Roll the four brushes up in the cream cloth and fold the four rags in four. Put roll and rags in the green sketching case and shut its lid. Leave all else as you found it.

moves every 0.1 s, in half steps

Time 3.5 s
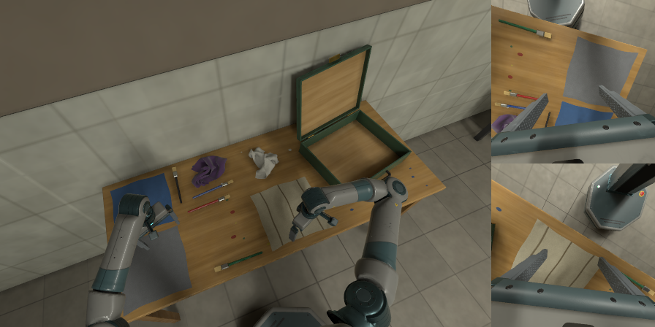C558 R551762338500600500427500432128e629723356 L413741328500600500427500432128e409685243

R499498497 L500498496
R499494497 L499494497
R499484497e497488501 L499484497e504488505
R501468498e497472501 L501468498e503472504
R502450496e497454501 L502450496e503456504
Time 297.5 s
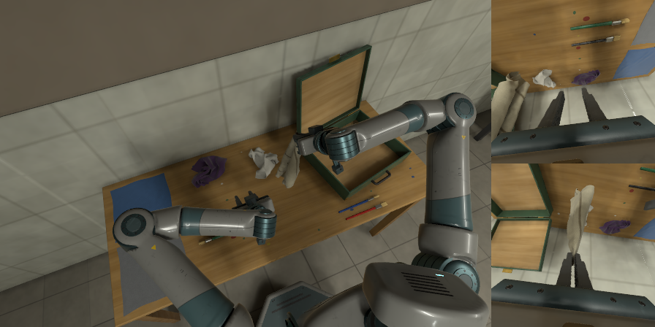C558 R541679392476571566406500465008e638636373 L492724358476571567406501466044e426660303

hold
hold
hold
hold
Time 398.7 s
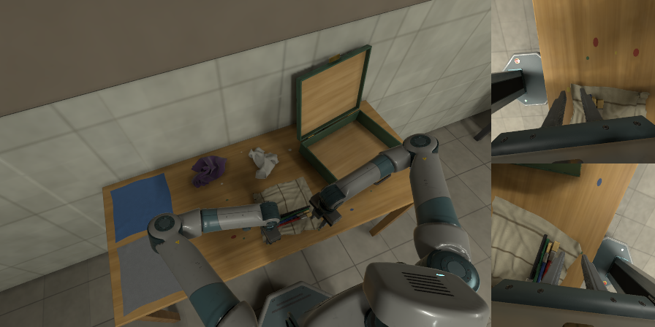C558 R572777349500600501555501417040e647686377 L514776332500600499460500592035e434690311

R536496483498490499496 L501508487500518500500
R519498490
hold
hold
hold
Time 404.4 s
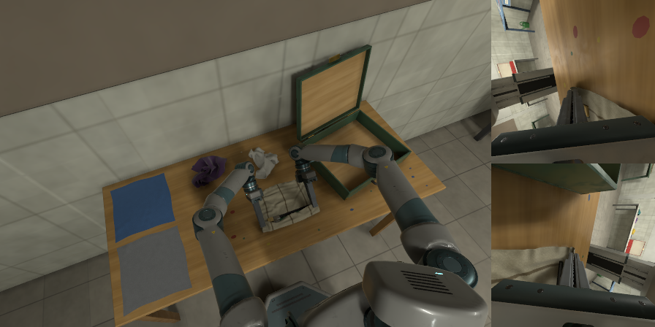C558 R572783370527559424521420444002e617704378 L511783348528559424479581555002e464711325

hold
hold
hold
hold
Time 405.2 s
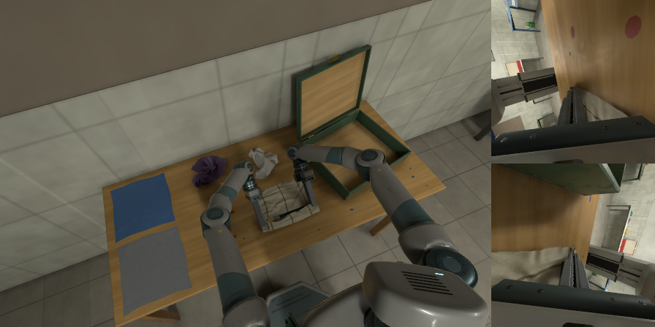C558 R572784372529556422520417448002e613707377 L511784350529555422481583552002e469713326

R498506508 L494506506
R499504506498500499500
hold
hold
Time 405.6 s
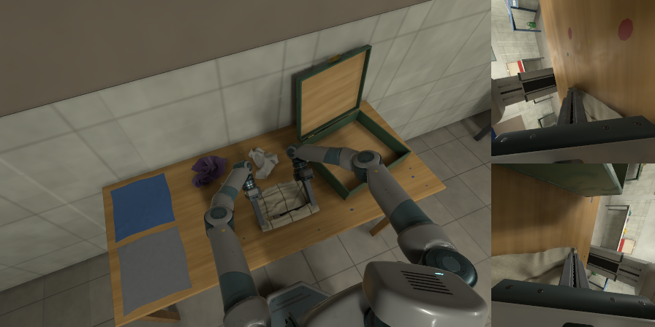C558 R572785373529555422519416449002e610708376 L510785351529555422481584551002e471714327

hold
R500498496
Re488496500
hold
hold
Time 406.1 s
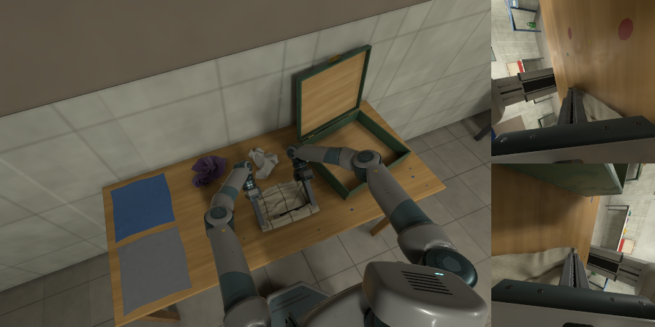C558 R572785373529555422519416449002e610707377 L510785351529555422481584551002e471714327

hold
hold
R500496496500500500510 L500496496498500499507
R500494496500500500512 L500494496498500499512
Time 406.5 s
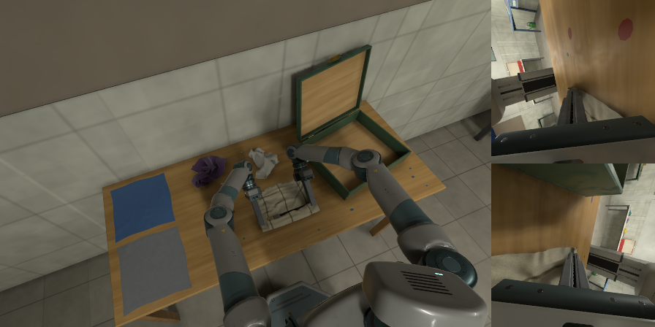C558 R572785373529555422519416449007e610707377 L510785351529555422481584551002e471714327

L501494494
R502496496 L501494494
hold
hold
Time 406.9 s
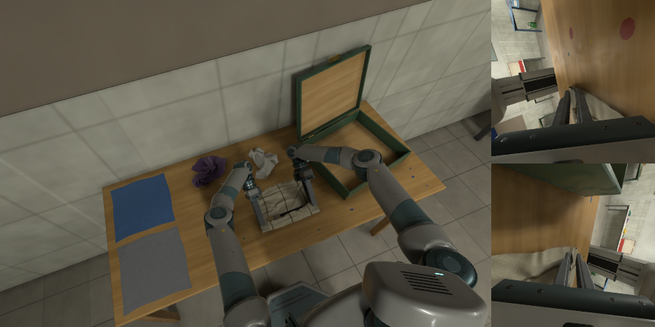C558 R572785373529555422519416449014e610707377 L510784350530554421481584551014e471714327

R500496496
hold
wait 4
L500496496e511494506
L501496494
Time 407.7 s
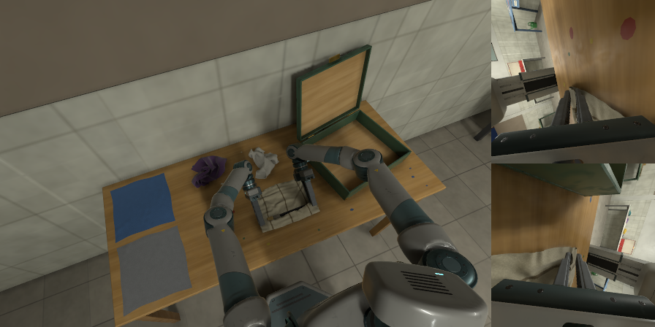C558 R572784372529555422519416449014e610707377 L510784350530554421481584551014e471714327

hold
L500498496502500501500
L499498497
hold
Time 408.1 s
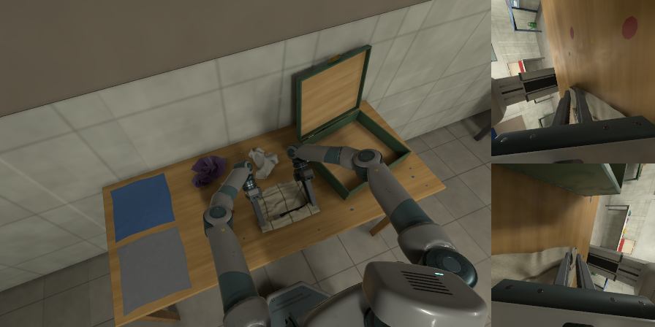C558 R572784372529555422519416449014e610707377 L510784350529554421481584551014e470713327

hold
R498494504 L497494501
R495490509503500499500 L496490507
R493484517 L494484515502500501500
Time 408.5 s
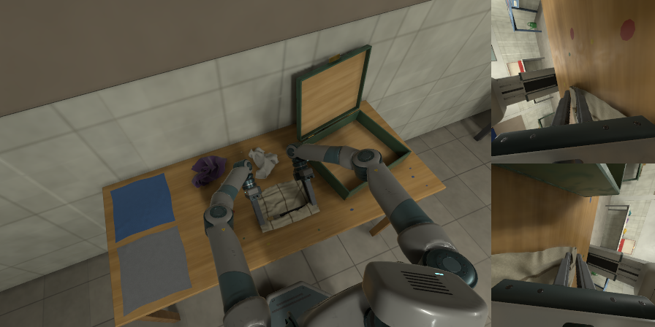C558 R572784373529555422519417448014e610706377 L510783351529555421481584551014e471713327

R490480522504500502500 L491482520504500502500
R490478526504500502500 L488478526
R490478526504500502503 L488478526504500502503
R492480523504500500500 L490480522
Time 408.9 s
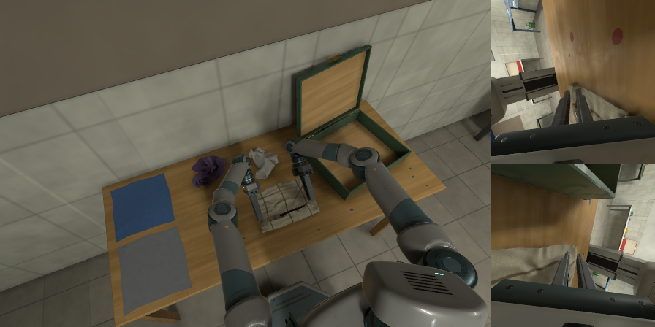C558 R570781378529557423520418447017e607705377 L508780356529556422480583552017e474711329

R493484517 L493484517504500500500
R495488509 L495488509
R496492503502500501500
hold
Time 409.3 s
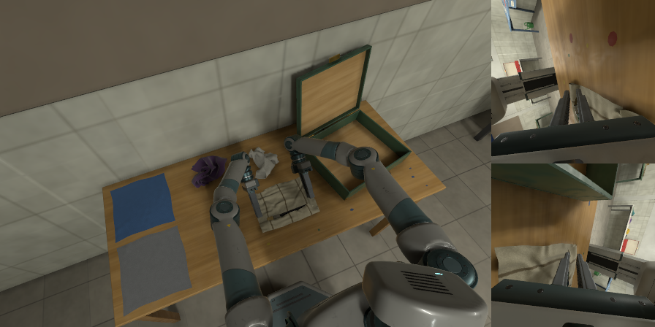C558 R569779380529558423520418446017e605704377 L507779358529557423480582554017e476709330

hold
hold
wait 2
R500496504508500502500 L499494502507500504500
R499492515518500505503 L499490511517500507503e474470502
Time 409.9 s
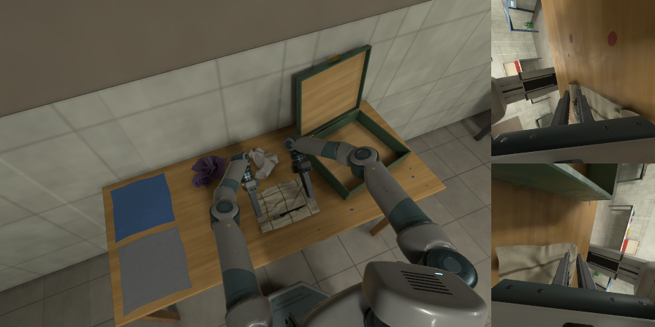C558 R569779380528558424520419445017e606703378 L507779358529558424479581554017e476709330

R497486526528500511500 L496486523528500511500
R495482534536500513500 L496484532536500513503
R496478541541500516500 L496480537542500514500
R495478543543500517504e560438512 L496478541544500515500
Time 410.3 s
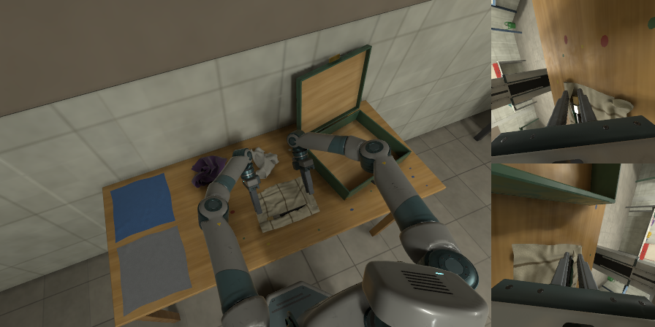C558 R568777386524573436525432431020e615695380 L507777363523573435474569568023e466700329

R494480545543500517500 L495482543544500515500
R491484545544500515500 L495486547544500515503
R490494547544500515500 L495494550544500515500e471454495
R490500547543500517503 L493502553544500515500
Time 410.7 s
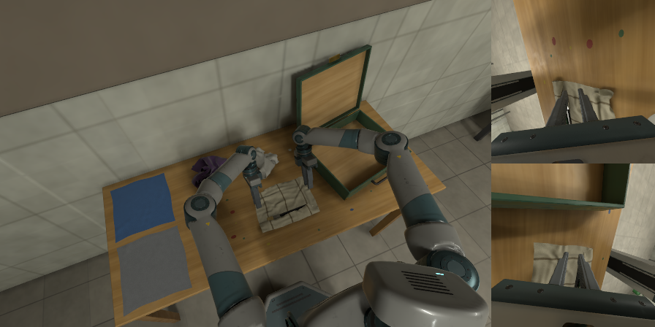C558 R567775394517589457531454417024e625686381 L506775371515588456469547583026e458691328

R491506550543500517500 L493508555544500515500
R491508550545500518500 L493508555544500515503
R488508551545500518500 L494508556544500515500
R489506549543500517503e542486494 L493506555544500515500
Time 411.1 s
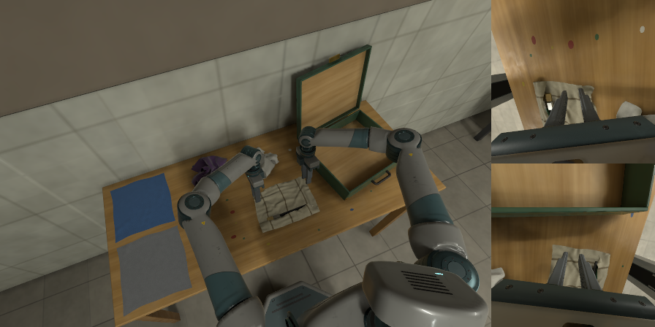C558 R566776402508598480534479408027e633682381 L505776381507598479466522591029e455686327

R490504543538500514500e527488497 L494506549539500512500
R491502534530500512500 L496504541532500508500
R493500521520500509500 L497502526522500505500
L498500512
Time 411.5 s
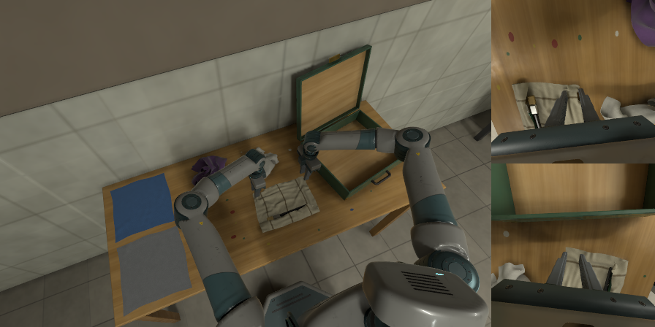C558 R564777409501600499535499406030e638681380 L504777388501600498465502594029e453684326

hold
hold
L499498497500500500500
hold
R498506499 L499506497500500500503
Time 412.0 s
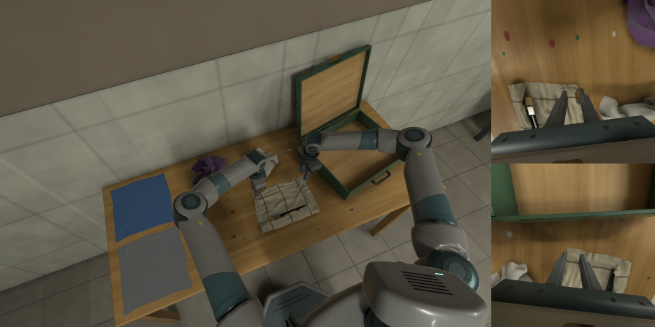C558 R564777409500600500535501406030e639680380 L504777389500600500465500594029e453684326

R499518502 L498518499e512510507
R497532505 L497532501
R496542507 L497542501
R496542507 L498542499
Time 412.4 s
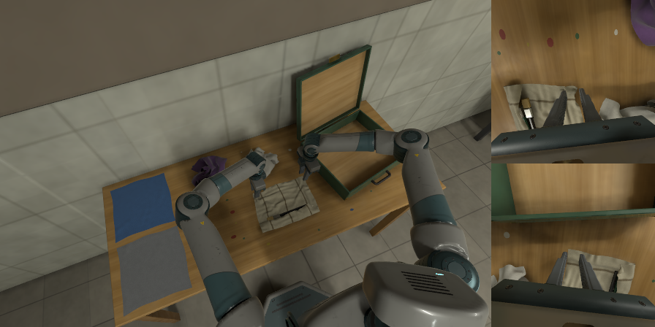C558 R564782410500600500535500406030e638683380 L504782389500600500465500594032e454686326

R498536504 L498536499
R500526500 L498528499
R499520497 L499520497
R499514497 L499514497
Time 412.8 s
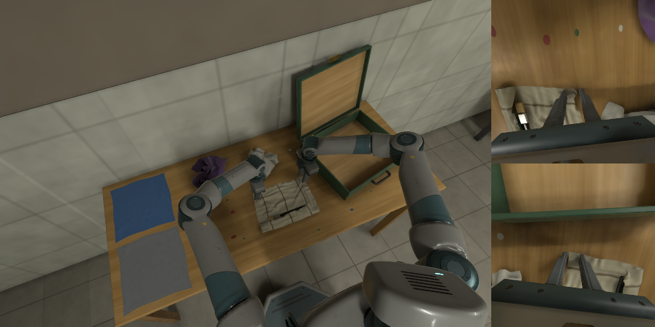C558 R564787411500600500535500406030e636687380 L504787390500600500465500594032e455689326

hold
hold
hold
hold
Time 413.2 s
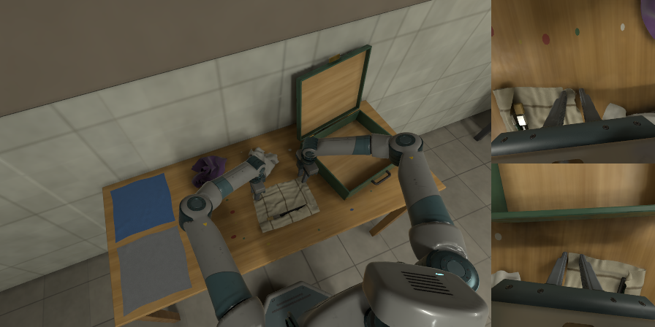C558 R564789411500600500535500406030e636687380 L504788389500600500465500594032e455690326

R501500494500500500495 L501500494500500500495
R502500492 L502500492
R503498490500500500495 L501500489500500500495
R503498490 L502500488
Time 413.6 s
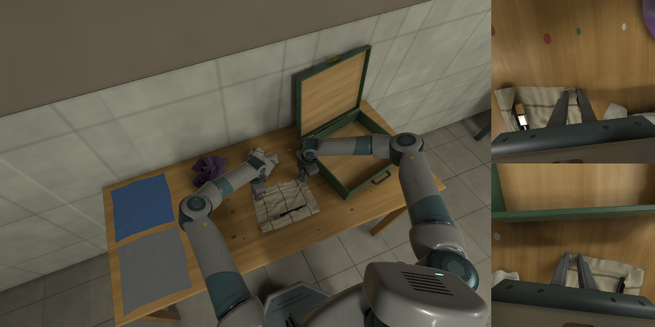C558 R564789410500600500535500406020e637687380 L504788389500600500465500594023e455690326

R503498490501500498495 L502500488500500500495
R501500489 L502500488
R501500489500500500495 L502500488500500500495
R502498488 L502500488
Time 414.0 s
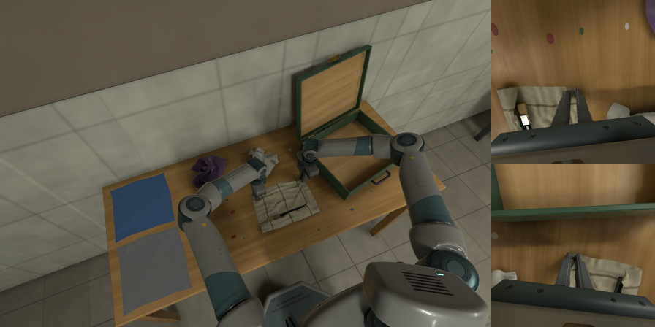C558 R564789409500600500535500406010e637687380 L504788387500600500465500594013e454690326

R504498489500500500497 L502500488500500500496
R503498490 L503500490
L502500492500500500497
hold
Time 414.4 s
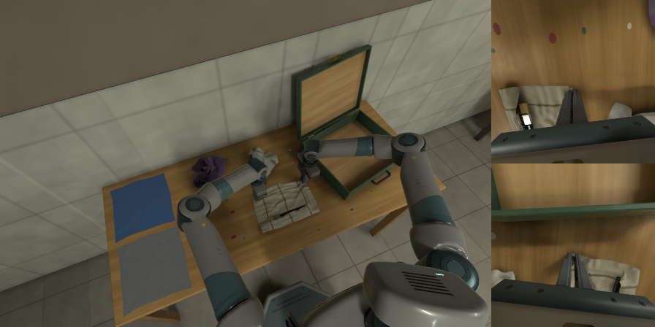C558 R565789408500600500535500406008e638687379 L505788386499600499465500594003e454690326

R500500496500500500497 L500500496501500498497
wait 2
L499500497500500500504
hold
R499496497 L500498496
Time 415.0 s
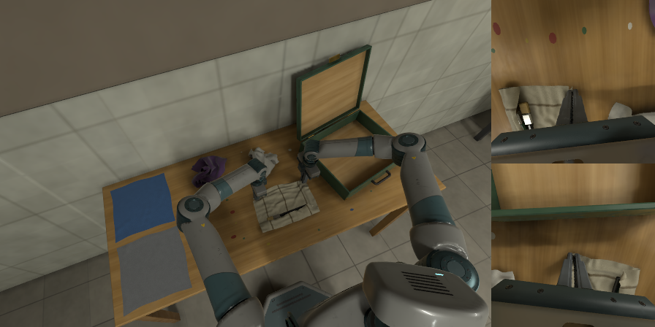C558 R565789408500600500535500406006e638687379 L505788386500600500465500594003e453690325

R498488495504500502500 L501488494504500502500
R500474491505500503500e509480500 L501476489506500501500
R502452483513500505500 L502456480513500505500
R504434472519500506500 L504438472519500506500e468448487
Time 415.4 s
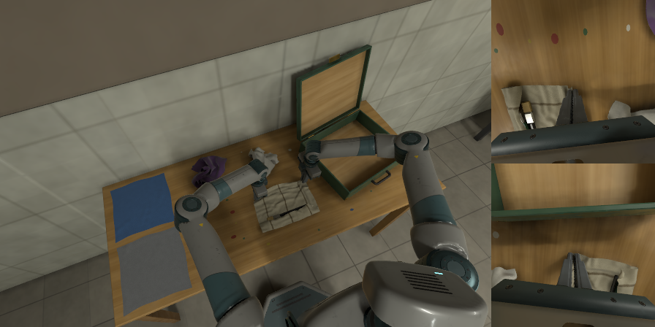C558 R565785407498600504535504406006e641684379 L505786385499600503465497594003e451687325

R507422463525500509500 L504426463525500509500e467434486
R507416454526500510500 L506422455526500510500e467436482
R510418444528500511500 L507426445528500511500e468444483
R512424436530500512500 L510430440528500511500
